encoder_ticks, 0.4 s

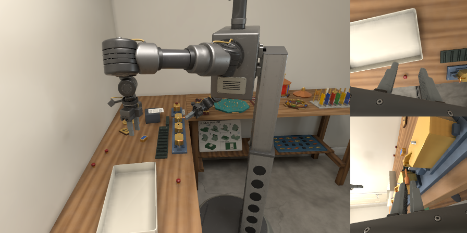R joints 31 55 -113 89 44 21 -60, 378 -257 68, 56 78 -27, 14 -41 -90, 7. L joints 106 50 -118 121 -71 0 -22, 440 341 283, 0 0 -100, 0 -100 0, 40. Torso joints 902. Base. Camera -39 1091 762, 32 -84 -43, -94 -33 -4
2402,2675,761,3061,2554,2285,1360,7,3249,2620,704,3422,1240,2053,1799,40,902,0,0,2048

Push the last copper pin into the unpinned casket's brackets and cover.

2401,2669,763,3051,2552,2286,1363,0,3249,2620,704,3422,1240,2053,1799,40,902,0,0,2048
